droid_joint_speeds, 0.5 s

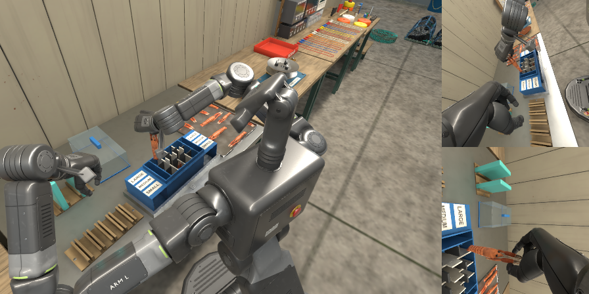R joints 112 -5 -91 97 57 -94 43, 438 118 1132, 47 -48 -74, 71 70 -1, 12, tips 15 27 124, 16 63 125, 6 45 64, -10 42 57, -21 41 52. L joints -6 80 57 119 119 -102 -14, 261 380 1181, 0 0 -100, -64 77 0, 10, tips 15 -29 124, 16 -65 126, 6 -43 74, -10 -40 66, -21 -40 59. Torso joints 314. Base. Camera -263 421 1753, 54 -50 -68, -63 -78 7

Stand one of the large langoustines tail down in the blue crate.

[-0.50, -0.03, -0.13, 0.07, -0.49, -0.07, 0.10, 1.00, 0.000, 0.000, 0.000, 0.000, 0.000, 0.000, 0.000, 0.000, 0.000, 0.000, 0.000, 0.000, 0.000, 0.000, 0.000, 0.02, -0.02, -0.02, 0.01, -0.01, 0.00, 0.00, 0.89, 0.000, 0.000, 0.000, 0.000, 0.000, 0.000, 0.000, 0.000, 0.000, 0.000, 0.000, 0.000, 0.000, 0.000, 0.000, 0.005, 0.000, 0.000, 0.000]
